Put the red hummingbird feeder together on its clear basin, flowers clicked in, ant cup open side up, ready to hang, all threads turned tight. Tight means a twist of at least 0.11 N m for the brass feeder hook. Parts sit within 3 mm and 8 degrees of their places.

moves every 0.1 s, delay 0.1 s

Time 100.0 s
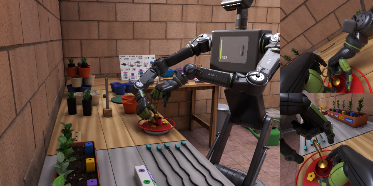C513 R521604538565571472461499408030t516516624i516575625m506545563r490542556l478541551e533548637 L523583539472596499593527526043t515493625i515414626m507456574r490460566l479461559e630553516

L502499502495500500500
L502499501498500500500
hold
hold
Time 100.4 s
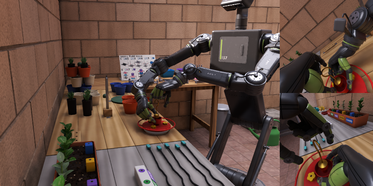C513 R521604538565571472461499408030t517515624i516575625m506545563r490543556l478541551e533548637 L524583540472596493592529525043t515493625i515414626m507456574r490460566l479461559e630553516

hold
R502502500 L506498502
R502503500 L511497506e504501496
R502504501 L512498512e503501498
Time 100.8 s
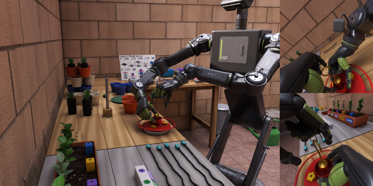C513 R521604538565571471461499408030t517515624i516575625m506545563r490543556l478541551e534548637 L526582541472596493592529525043t515493625i515414626m507456574r490460566l479461559e631553515

L509499515
L512500513
R502505500 L516500507
L518500498
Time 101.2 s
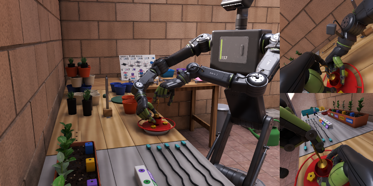C513 R521604538565570471461499408030t517515624i516575625m506545563r490543556l478541551e534549637 L530582546472596493592529525043t515493625i515414626m507456574r490460566l479461559e631554516

R502504501 L516499491
L510499485
Rt500540487 L503499483
L494499484
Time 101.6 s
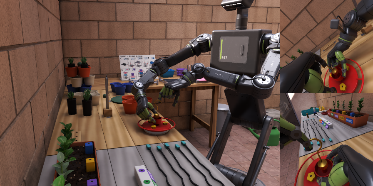C513 R521604538565571471461499408030t518515624i516575625m506545563r490543556l478541551e534549637 L535583542472596493592529525043t515493625i515414626m507456574r490460566l479461559e637556512

L488499488
L484499496
L484499504
L488500511i500498500
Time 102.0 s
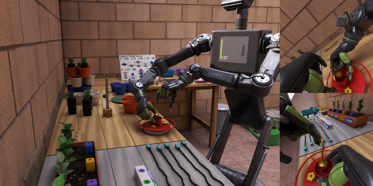C513 R521604538565570471461499408030t517515624i516575625m506545563r490543556l478541551e534549637 L528583539472596493592529525043t515493625i515415626m507456574r490460566l479461559e633554513

L494499516
L503499517e496501505
L511500514
L517499508
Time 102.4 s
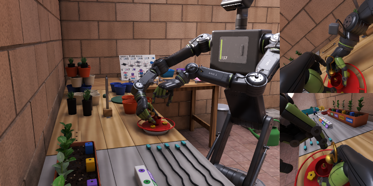C513 R521605538565571472461499408029t516516624i516575625m506545563r490543556l478541551e534549637 L528583545472596493592529525043t515493625i515414626m507456574r490460566l479461559e631554516

L519499501
L517499492
L512499486
L504499483
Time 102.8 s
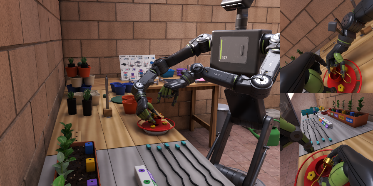C513 R521605538565571472461499408029t516516624i516575625m506545563r490543556l478541551e534549637 L534583544472596493592529525043t515493625i515414626m507456574r490460566l479461559e635556513

L496499484
L489499488
L484499494
L484499503
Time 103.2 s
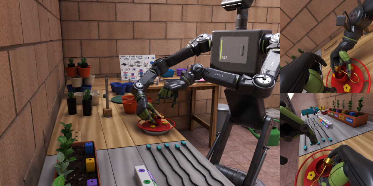C513 R521605538565571472461499408029t516516624i516575625m506545563r490543556l478541551e534549637 L530583538472596493592529525043t515493625i515414626m507456574r490460566l479461559e635554512

L487499510e486495509
L494499515
L502499517
L510499515
